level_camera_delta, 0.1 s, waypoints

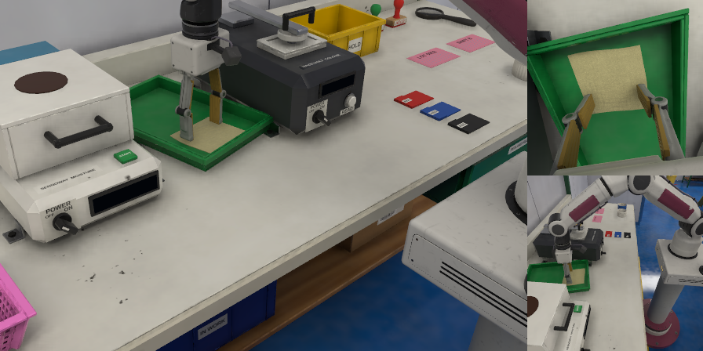R -101 556 1024, -1 100 1, -57 0 -82, 74. Camera 584, 2 55 84, 100 -3 0

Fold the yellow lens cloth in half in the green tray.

R499507500500500500500
